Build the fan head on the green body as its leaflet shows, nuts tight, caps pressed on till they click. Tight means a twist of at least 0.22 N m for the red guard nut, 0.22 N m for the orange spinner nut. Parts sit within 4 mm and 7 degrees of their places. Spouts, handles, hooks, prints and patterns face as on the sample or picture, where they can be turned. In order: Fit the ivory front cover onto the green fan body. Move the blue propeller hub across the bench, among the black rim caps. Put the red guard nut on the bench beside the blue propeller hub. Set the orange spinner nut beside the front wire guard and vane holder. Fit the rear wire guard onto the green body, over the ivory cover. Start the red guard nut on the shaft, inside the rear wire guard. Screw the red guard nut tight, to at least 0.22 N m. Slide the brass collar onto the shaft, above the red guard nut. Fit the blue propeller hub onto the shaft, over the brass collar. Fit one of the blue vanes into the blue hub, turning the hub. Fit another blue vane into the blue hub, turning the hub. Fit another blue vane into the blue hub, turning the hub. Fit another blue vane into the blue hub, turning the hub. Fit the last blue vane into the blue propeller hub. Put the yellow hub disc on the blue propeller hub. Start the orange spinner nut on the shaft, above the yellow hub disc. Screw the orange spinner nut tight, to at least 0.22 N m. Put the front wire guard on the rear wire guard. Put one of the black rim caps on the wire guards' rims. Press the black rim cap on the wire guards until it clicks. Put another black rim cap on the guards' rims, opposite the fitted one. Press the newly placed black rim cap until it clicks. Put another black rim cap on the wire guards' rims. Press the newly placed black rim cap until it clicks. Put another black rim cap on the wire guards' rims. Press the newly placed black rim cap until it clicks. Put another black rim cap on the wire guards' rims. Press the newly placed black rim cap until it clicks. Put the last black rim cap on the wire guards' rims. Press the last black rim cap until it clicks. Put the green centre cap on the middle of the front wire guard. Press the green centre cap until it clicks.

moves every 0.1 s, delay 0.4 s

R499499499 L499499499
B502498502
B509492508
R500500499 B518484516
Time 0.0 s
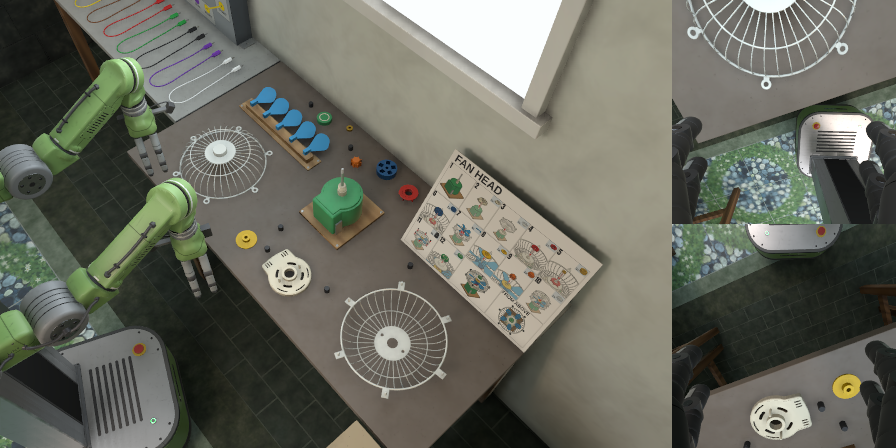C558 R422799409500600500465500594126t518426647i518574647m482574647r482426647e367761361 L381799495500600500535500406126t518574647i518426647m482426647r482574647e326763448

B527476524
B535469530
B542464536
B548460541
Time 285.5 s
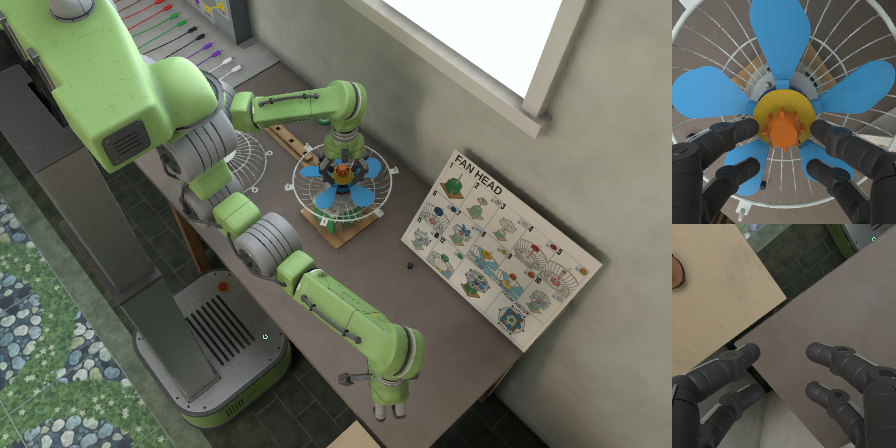C558 R526789331500600501488499599036t519474647i518526646m482526647r482474647e470734384 L507790467499600499597501524041t519528647i518472647m482472646r482528647e433741479

L501499509500442500500
L500500509500442500500
L498499508500443500500
L496499508500443500500
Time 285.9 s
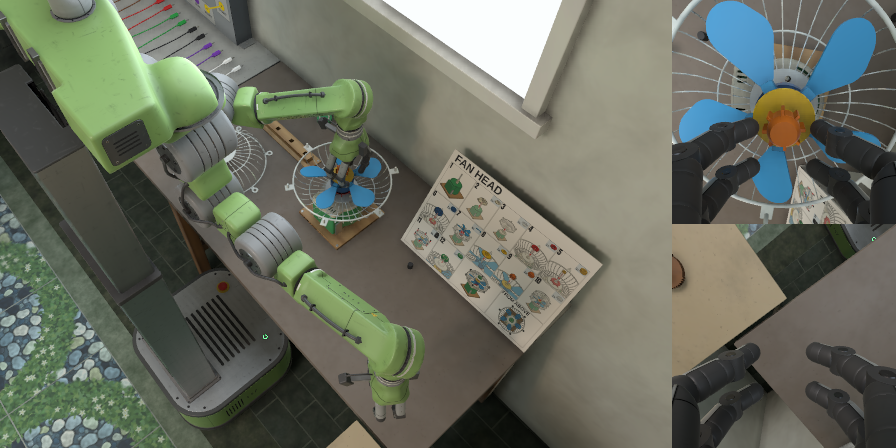C558 R526789331500600501488499599036t519474647i518526646m482526647r482474647e470734384 L510789469500600500549500587041t519528647i518472647m482472646r482528647e434738480

L494499508500443500500
L493499507500442500500
L492499506500443500500
L491499504500443500500
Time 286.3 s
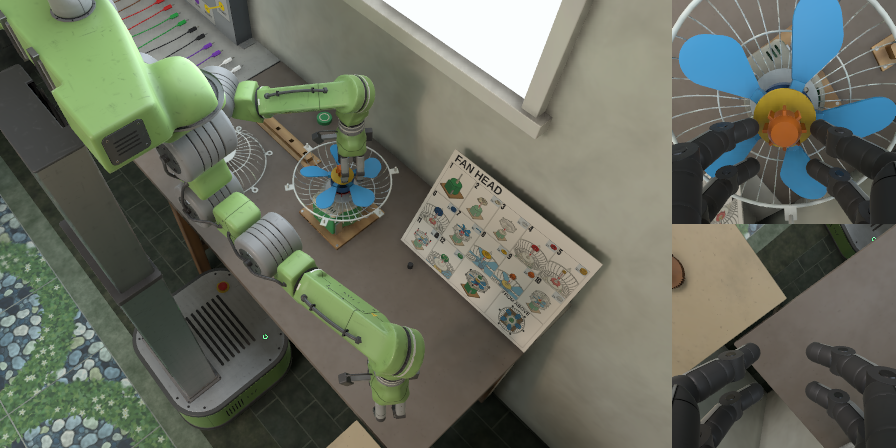C558 R526789331500600501488499599036t519474647i518526646m482526647r482474647e470734384 L510789472500600500470500595040t519528647i518472647m482472646r482528647e434735481

L490499502500443500500e493497501
L489499501500441501500
L489500499500439501500
L491499499500451500500e494497499
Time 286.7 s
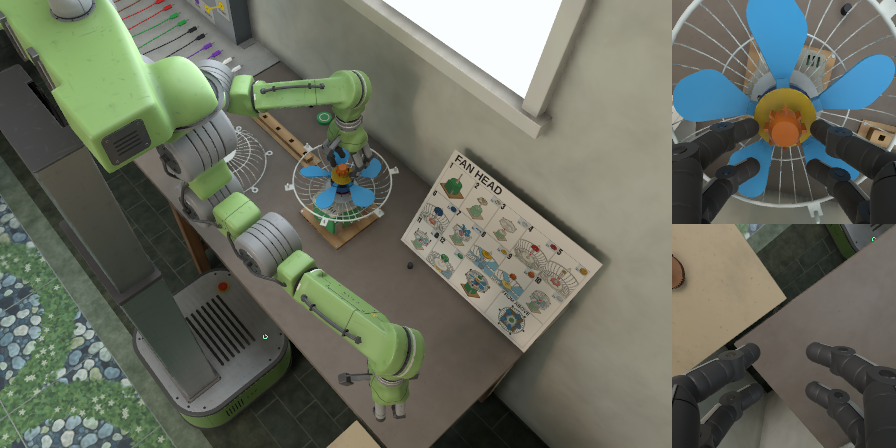C558 R526789331500600501488499599036t519474647i518526646m482526647r482474647e470734384 L508789475500600499410500543040t519528647i518472647m482472646r482528647e431732482

L495500499500475500500
L497499499500493500500
hold
hold
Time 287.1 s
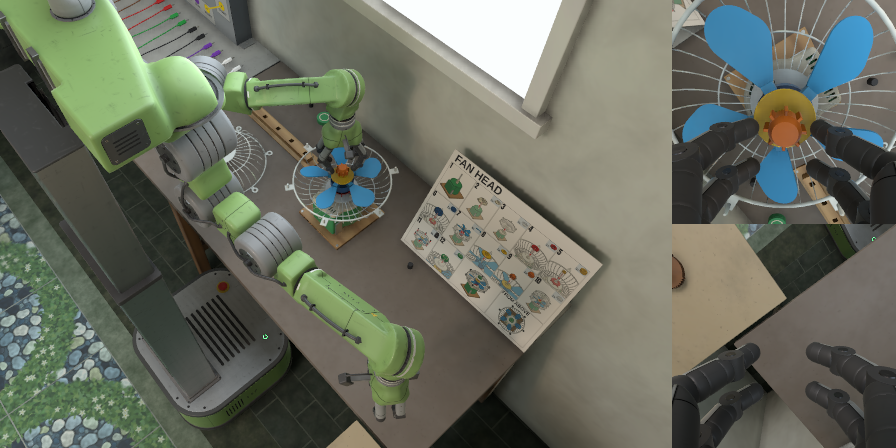C558 R526789331500600501488499599036t519474647i518526646m482526647r482474647e470734384 L505790475500600499407499463040t519528647i518472647m482472646r482528647e427730483

Lt500494500i500506500m500505500r500494500
Lt500488500i500511500m500511500r500488500
Lt500488500i500512500m500512500r500488500
Lt500498500i500505500m500505500r500498500
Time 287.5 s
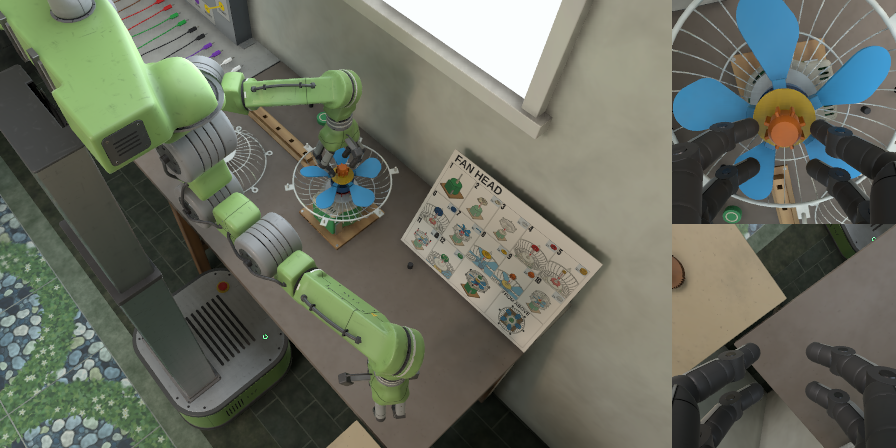C558 R526789331500600501488499599036t519474647i518526646m482526647r482474647e470735384 L504789475500600500413500451040t519528647i518472647m482472646r482528647e427731482

L499500501t500489495i500517493m500513494r500486493
Lt500477488i500532483m500527485r500472484
Lt500474487i500536480m500529483r500469482
Lt500482492i500525488m500511495r500489495
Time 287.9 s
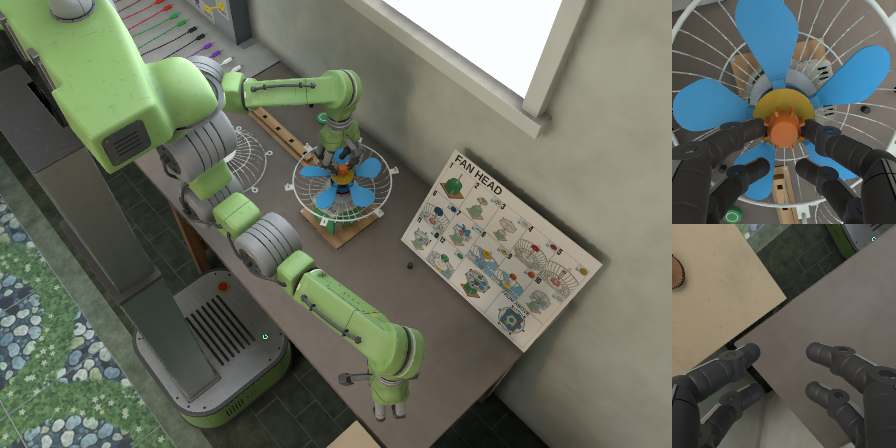C558 R526789331500600501488499599036t519474647i518526646m482526647r482474647e470735384 L504789475500600499413500451026t519520648i518479648m482483647r482517647e427731482

L500498500500506500500t500479491i500528487m500514494r500487494
L501499501500517500500i500527488m500513495r500487495
L504499501500532499500t500482493i500524490m500510496r500490496
L506499501500547499500
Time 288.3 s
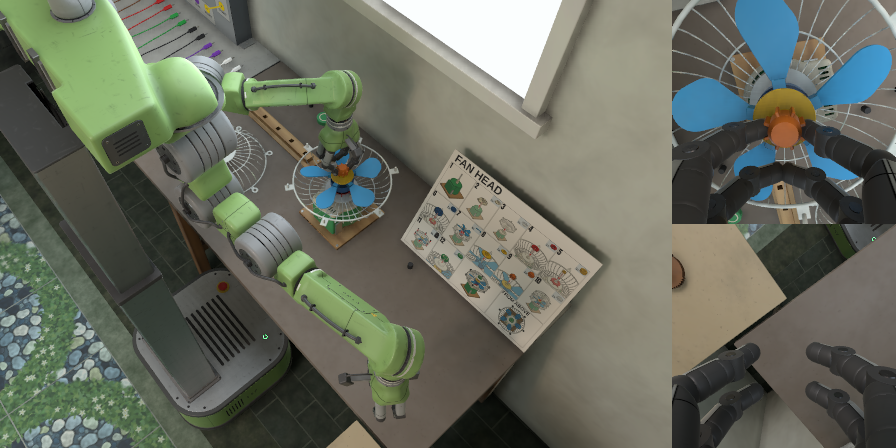C558 R526789331500600501488499599036t519474647i518526646m482526647r482474647e470735384 L504790475500600500413499451021t519518646i518482646m482494641r482504640e427731483

L507499499500556499500t500480492i500527489m500513494r500487494
L508499498500559500500t500476490i500532485m500517491r500483491
L507499496500559500500t500473487i500537480m500522487r500479487
L506499494500559500500t499470484i500540476m500526483r500475483
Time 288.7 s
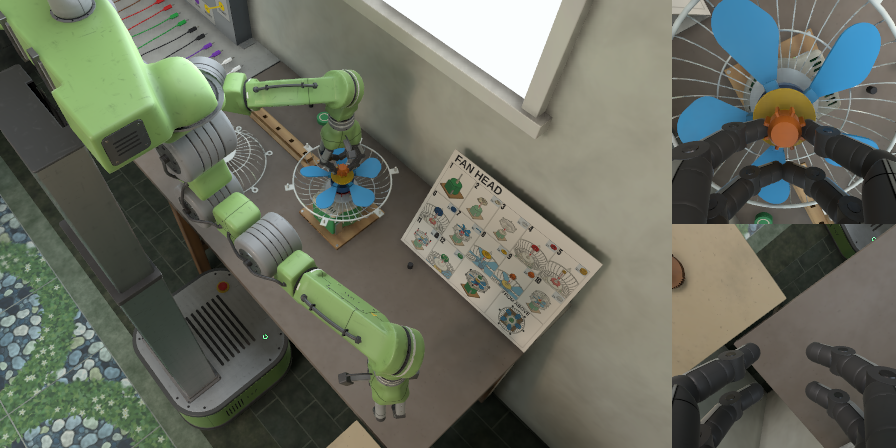C558 R526789331500600500488499599036t519474647i518526646m482526647r482474647e470735384 L506790476500600500400500491021t519518646i518481646m482494642r482505642e429732483

L505499493500559499500t499467482i500544473m500529480r500472480
L503499492500559499500t500465479i500547468m500532476r500469476
L501499491500559500500i500546469m500531477r500469477
L500499491500559500500m500532477
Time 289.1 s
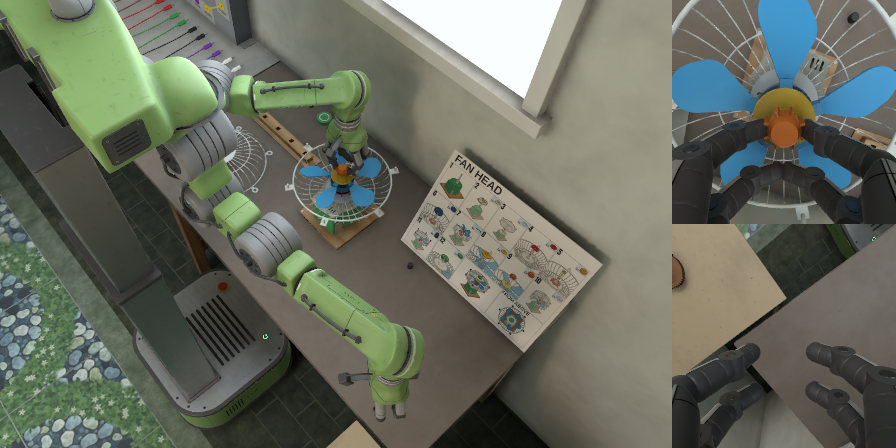C558 R526789331500600500488499599036t519474647i518526646m482526647r482474647e470735384 L509790474499600500426499568020t519518646i518482646m482494642r482504641e433734482

L498499491499559500500t500465480i500547469
L495499491499559500500
L494499492500559500500i500547468r500468477
L492499493500559500500t499469484i500542475m500526483r500474483
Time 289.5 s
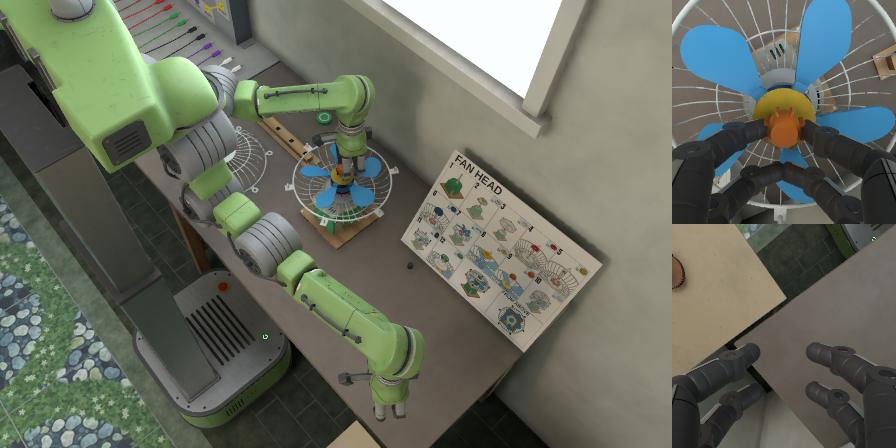C558 R526789331500600500488499599036t519474647i518526646m482526647r482474647e470735384 L511790471500600500501500600019t519517646i518482646m482495642r482504641e434736480

L491499495500553500500t499471485i500540477m500525484r500475484
L492499497500542500500t499468483i500544473m500528481r500472481
L493499499500534500500t499465480i500547469m500532477r500468477
L493499500500531500500
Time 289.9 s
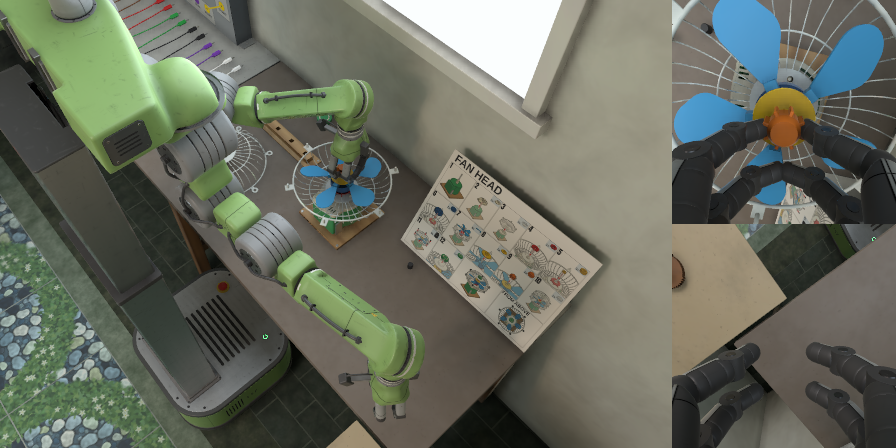C558 R526789331500600501488499599036t519474647i518526646m482526647r482474647e470735384 L509790468500600500575500567019t519517646i518482646m482494642r482504641e434740479

L494499500500527500500r500469477
L495499501501519500500i501546469m500531478
L496499502501514500500
L496499502501512500500
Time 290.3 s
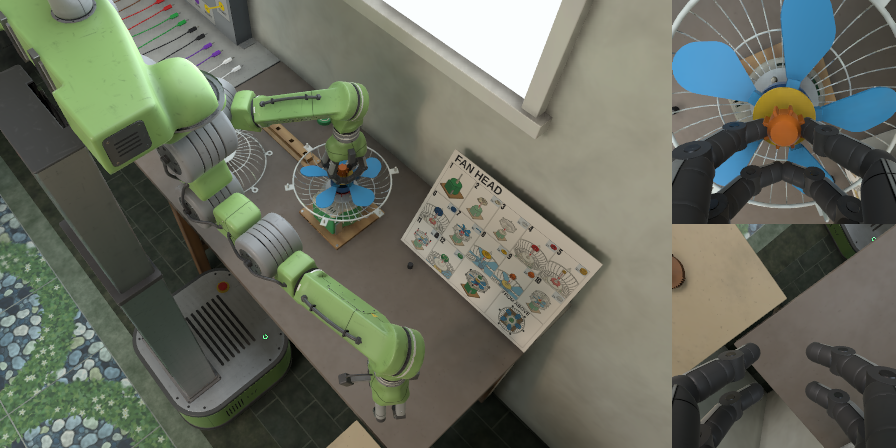C558 R526789331500600501488499599036t519474647i518526646m482526647r482474647e470735384 L507790466500600499598500521019t521517646i518482646m482495642r482504641e432742478

L496499502500512500500t496466481i501546470r500470478
L496499502500512500500i502546470
L496499502501512500500i502546470
L497499502501512499500i502546470
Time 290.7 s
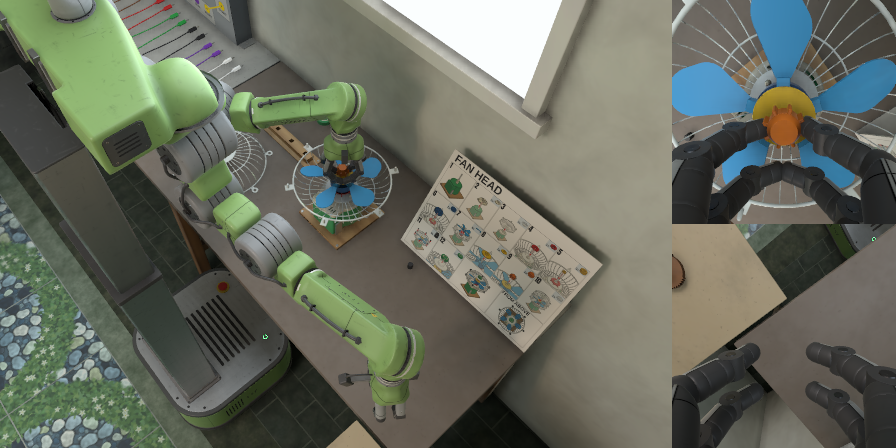C558 R526789331500600501488499599036t519474647i518526646m482526647r482474647e470735384 L506790466500600500600500501019t521517646i518482646m482494642r482504641e431743478

L497499502501511499500i502546470m500530479
L498499500500498500500i502546470
Li502546470
Li503545470
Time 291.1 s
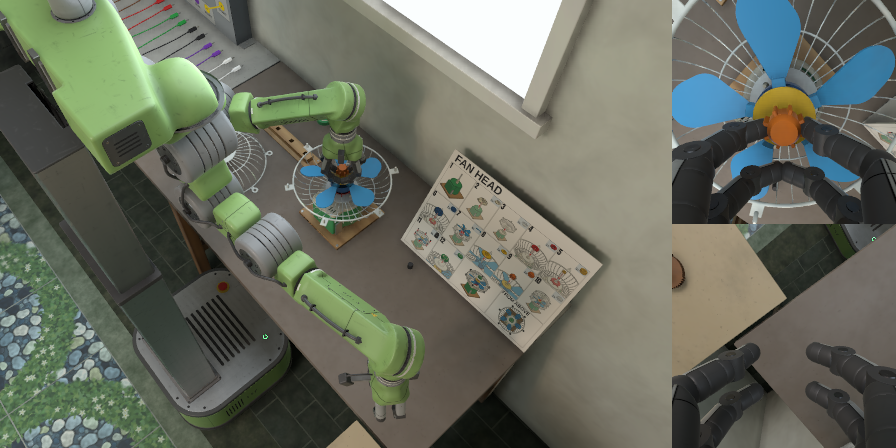C558 R526789331500600501488499599036t519474647i518526646m482526647r482474647e470735384 L506790466500600499599500487019t521517646i518482646m482495642r482504641e431744478

Li503546470
Li503546470
Lt499474487i503537480m500524485r500476485
Lt499490497i501514496m500509496r500491496
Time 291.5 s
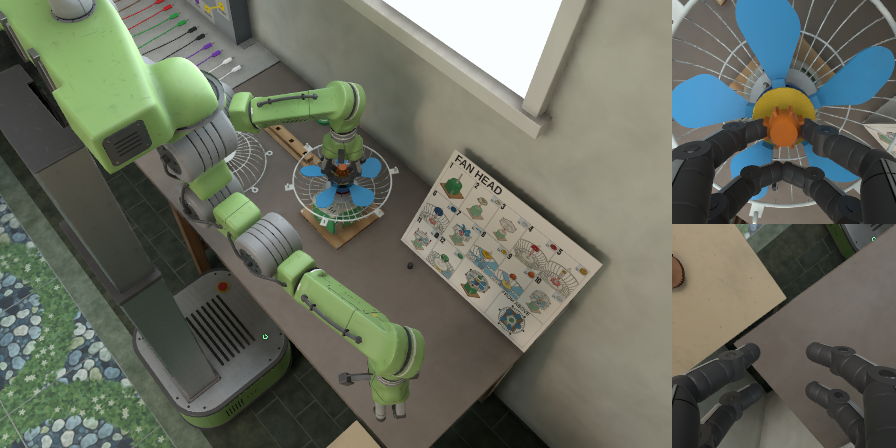C558 R526789331500600500488499599036t519474647i518526646m482526647r482474647e470735384 L506790466500600499600500491019t520517646i518482646m482494642r482504641e431744478

Lt500501500i500500501m500500501r500500501
Li500499500m500499500r500501500
Lt499501499i500499499m500499499r500501499
Lt499501499i500498499m500499499r500501499
Lt499505500i500495500m500493501r500508501
Lt499510500i500490500m500485503r500517503
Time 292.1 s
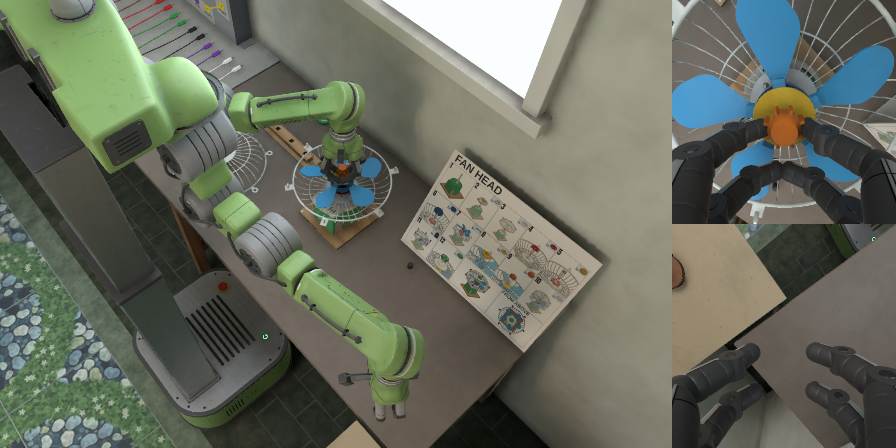C558 R526789331500600501488499599036t519474647i518526646m482526647r482474647e470735384 L506790466500600500599500490024t520520647i518480647m482492643r482506643e431744478

Lt498510500i500490500m500484503r500517504
Lt499504500i500496500m500488503r500513503
Lt500499500i500501500
L498494500t500497500m500496501r500504501
L498488499
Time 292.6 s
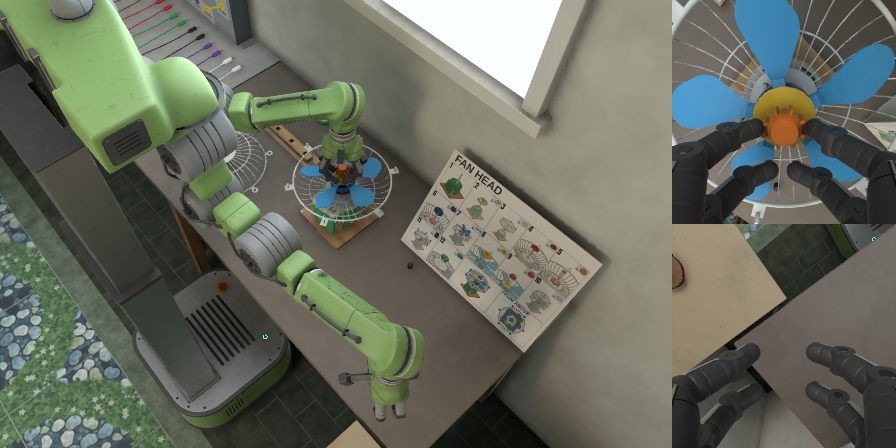C558 R526789331500600501488499599036t519474647i518526646m482526647r482474647e470735384 L506790466500600499599500489039t519528646i518473647m482482644r482517644e431744478

L498481499
L498480499r500501500
L498486500
L498494500
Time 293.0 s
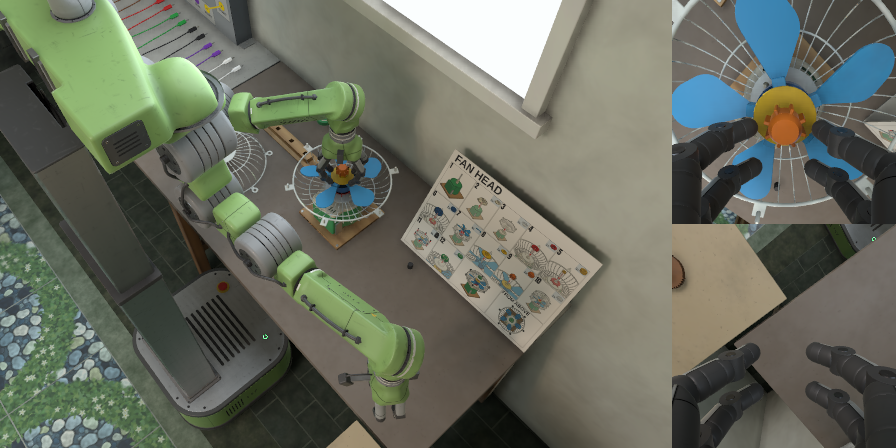C558 R526789331500600501488499599036t519474647i518526646m482526647r482474647e470735384 L505788466500600500599500489041t519529646i518472647m482473647r482527647e431743478

hold
hold
Lt500502501i500498501m500497501r500502501
Lt500513504i500487503m500486503r500513503
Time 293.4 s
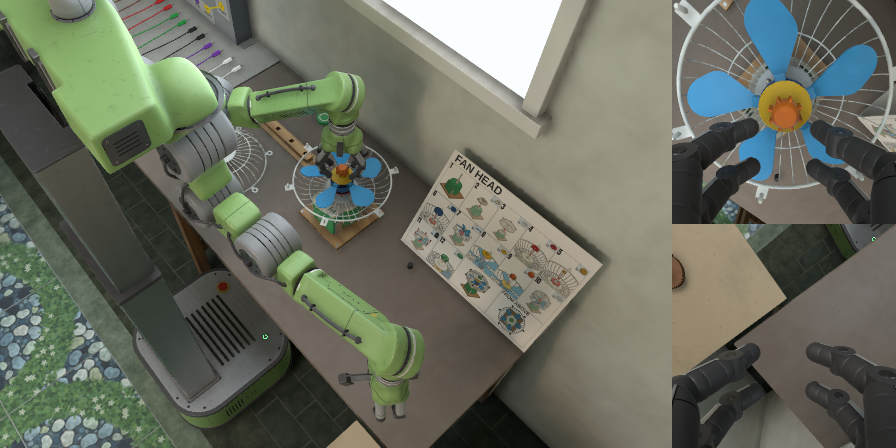C558 R526789331500600501488499599036t519474647i518526646m482526647r482474647e470735384 L505782466500600500599500489040t518528646i518472647m482472647r482528647e432740478

Lt500527504i500471503m500471503r500530503
Lt500538500i500461500m500462500r500539500
Lt500529497i500468496m500468496r500532496
Lt500519496i500482496m500482496r500518496
hold
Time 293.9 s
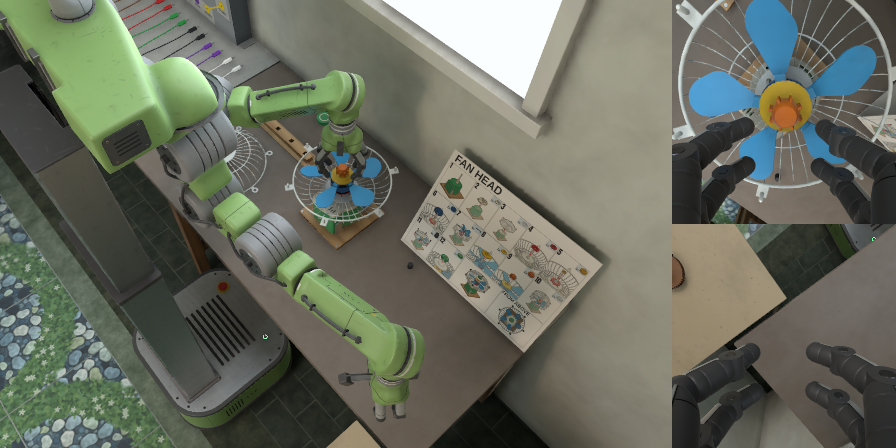C558 R526789331500600501488499599036t519474647i518526646m482526647r482474647e470735384 L505782466500600499599500489069t518543650i518458650m482458650r482542650e432740478

hold
Lt500500499
L497497501t500493500i500506500m500506500r500495500
L494495503t500487500i500511500m500511500r500489500
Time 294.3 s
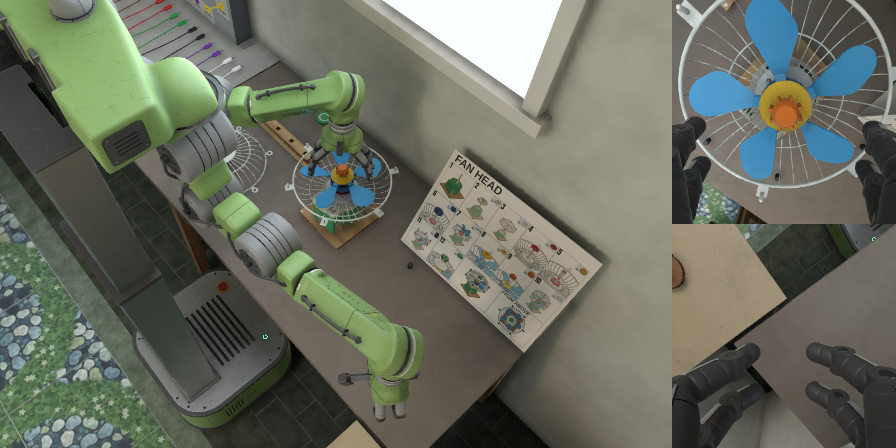C558 R526789331500600501488499599036t519474647i518526646m482526647r482474647e470735384 L505782466500600499599500489126t518574647i518427647m482427647r482573647e432740478

L485494509500499500500t500488500i500511500m500511500r500489500
L473495516500496500500t500491499i500511499m500511499r500490499
L461497524500492500500t500494500i500511500m500511500r500490500
L452499530500488500500t500495500i500511500m500511500r500489500
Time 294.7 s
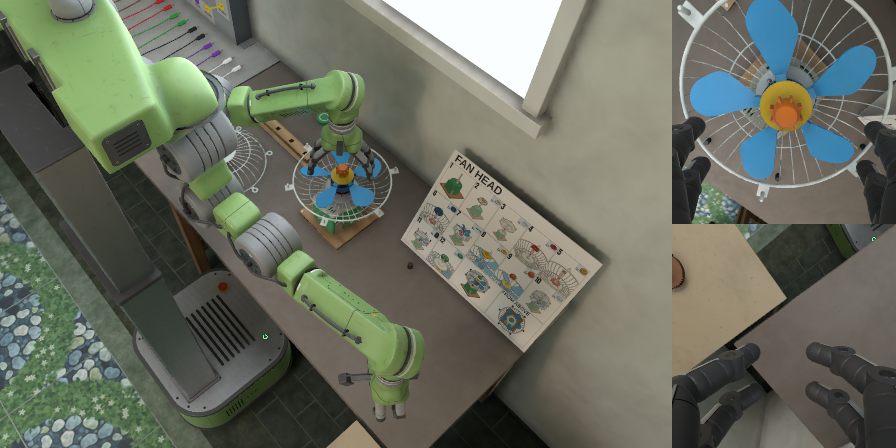C558 R526789331500600501488499599036t519474647i518526646m482526647r482474647e470735384 L505781466500600499599500489118t518567647i518433647m482433647r482568647e431740478

L447501532500486501500t500495500i500512500m500512500r500489500
L446503533500484501500t500493500i500512496m500512496r500489498
L447505533501483501500t500492500i500512491m500512491r500489493
L448507532501482501500t500491500i500513485m500513485r500488488
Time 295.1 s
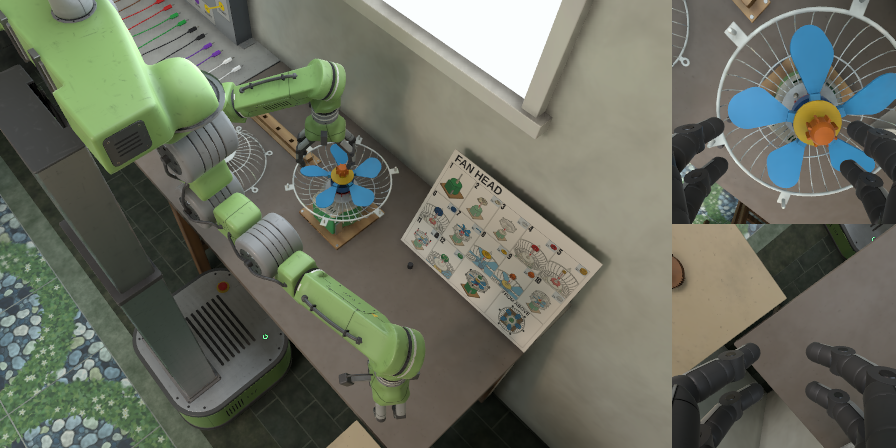C558 R526789331499600501488499599036t519474647i518526646m482526647r482474647e470735384 L491780475501600499600499499094t518557647i518447647m482447647r482554647e418743483

L448508531500482501500t500491496i500511488m500511488r500488486
L447510531500482501500t500491492i500503493m500503493r500491490
L447513530500481502500t500491489i500502498m500502498r500496496
L447515529501481502500t500489488r500498499
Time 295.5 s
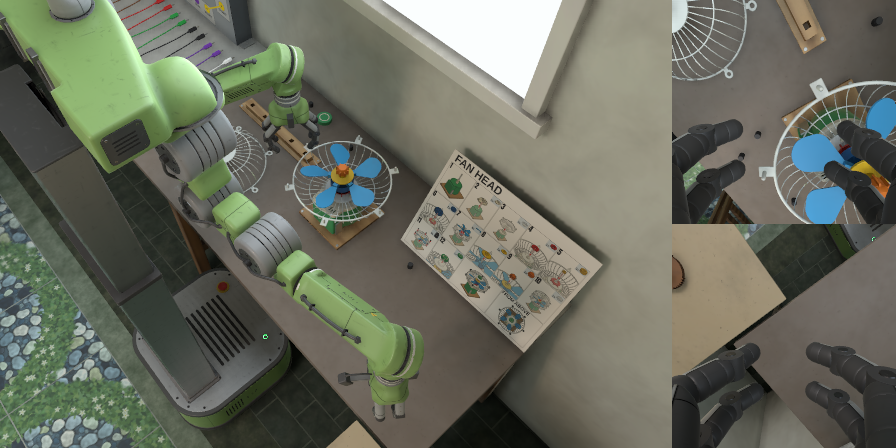C558 R526789331500600501488499599036t519474647i518526646m482526647r482474647e471735384 L470782488501600500597499522067t518547647i518465638m482465637r482538640e396745487

L447518528501482501500t500488496i500510497m500510497r500491497
L448521528501482501500t500503502i500501500m500501500r500499500
L449527526500483501500t500503499
L451532523500485501500t500500495
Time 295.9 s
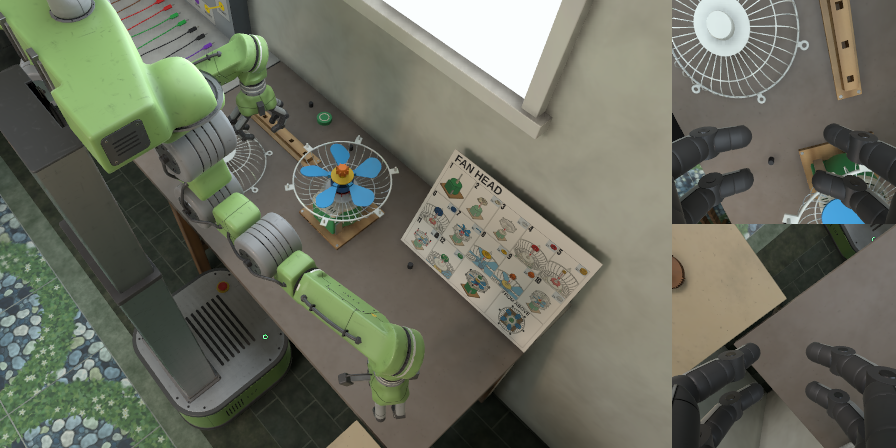C558 R526789331500600501488499599036t519474647i518526646m482526647r482474647e471735384 L449787501501600500588500547048t518533635i518470631m482470631r482530631e377748487

L458538519500488501500t500496496i500499500m500499500r500501500
L468542514501491501500t500493498i500513495m500513495r500488495
L480539509501495500500t500501500i500499500m500499500r500501500
L490530505501498500500t500501500i500497501m500497501
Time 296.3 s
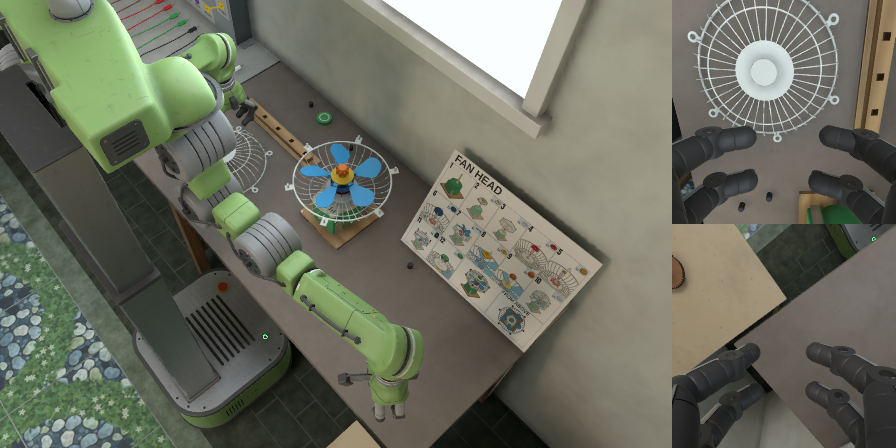C558 R526789331500600501488499599036t519474647i518526646m482526647r482474647e471735383 L429797511501600499575500566045t518532632i518471631m482472631r482528631e361753480

L497518502
Re500499500 L499508501m500497501e500508500
hold
hold
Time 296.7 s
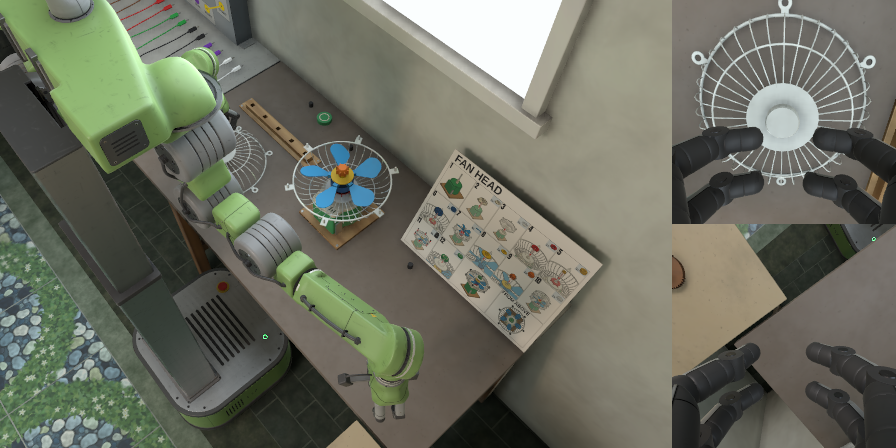C558 R526789331500600501488499599036t519474647i518526646m482526647r482474647e471735383 L420812515500600500569500572040t518529631i518474630m482474630r482526630e355759474

hold
hold
hold
L500501500
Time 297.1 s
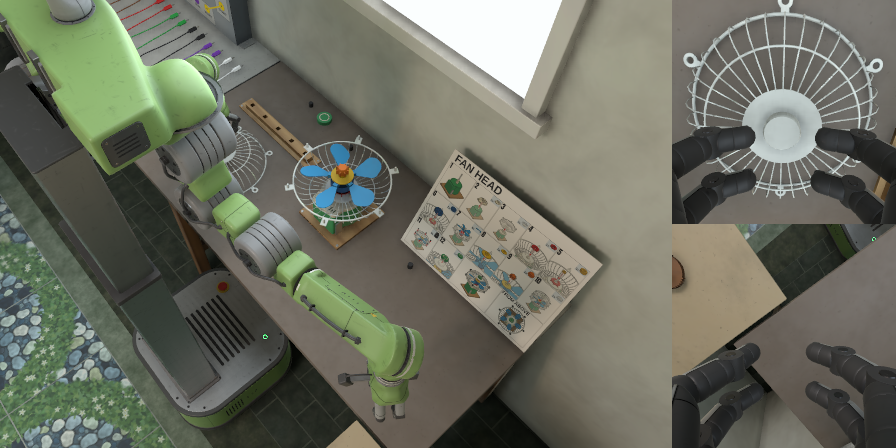C558 R526789331500600501488499599036t519474647i518526646m482526647r482474647e471734384 L420814515500600500569500572042t518529631i518472630m482471631r482529630e355761474

hold
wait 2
L499509501e499496499
L499519500
L498525500
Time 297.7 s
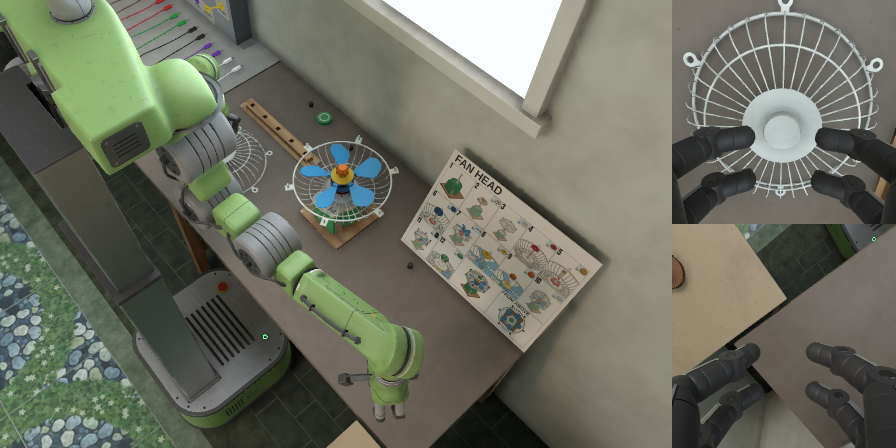C558 R526789331500600501488499599036t519474647i518526646m482526647r482474647e471734384 L420815515500600500569500572042t518529631i518472630m482471631r482529630e355761474

L499525500
L499519501
L499514500
L499507500
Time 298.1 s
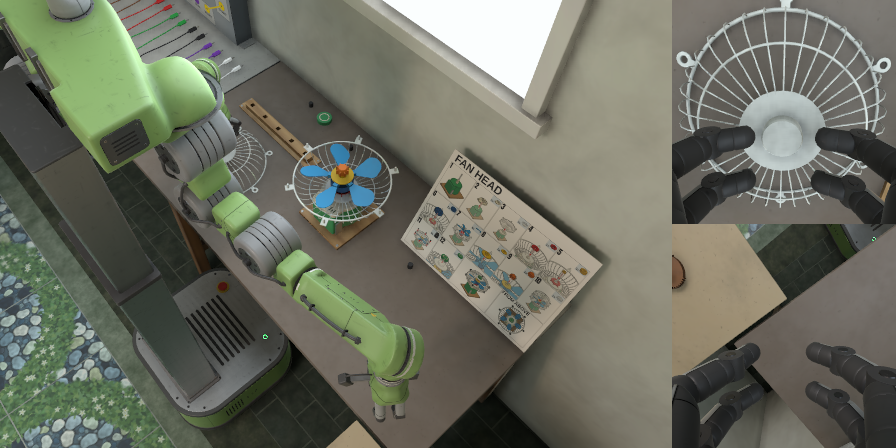C558 R526789331500600501488499599036t519474647i518526646m482526647r482474647e471734384 L420821515500600500569500572042t518529631i518472630m482471631r482529630e355761474

hold
hold
L499500501t500495500i500503500m500503500r500497500
Lt500490500i500508500m500508500r500492500
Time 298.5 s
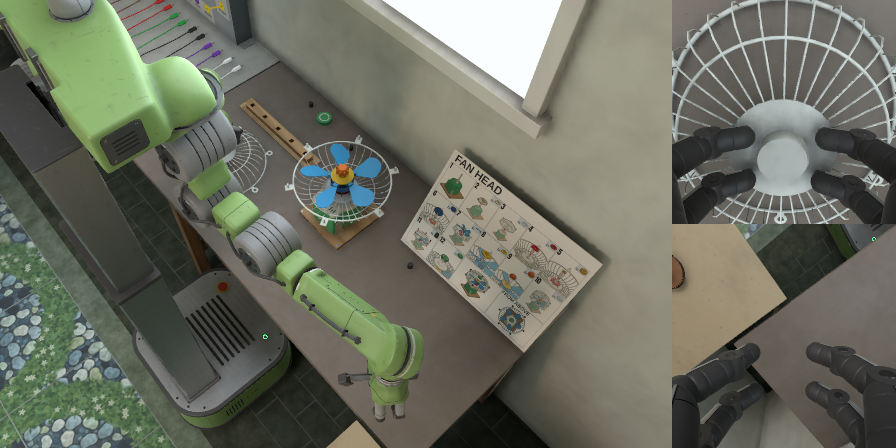C558 R526789331500600501488499599036t519474647i518526646m482526647r482474647e471734384 L420827515500600500569500572042t518529631i518472630m482471631r482529630e354763474

Lt500487500i500512500m500512500r500488500
Li500511500m500511500r500489500
Lt500495500i500505500m500505500r500495500
Lt500505499i500502499m500504498r500498499
Lt500501496i500508495m500510494r500492495
